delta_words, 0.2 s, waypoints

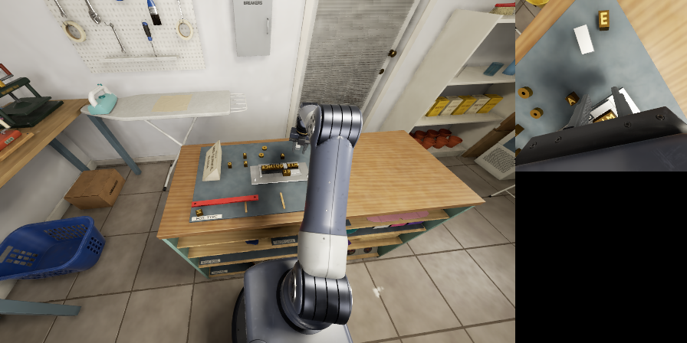R 207 581 653, 2 100 8, 97 0 -26, 40. Base. Head -6 49. Camera 655, 0 75 66, 100 0 0

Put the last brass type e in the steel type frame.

R right 18 down 1 away 24 tipaway 2 cw 25 tipleft 2 B500500500 E501500
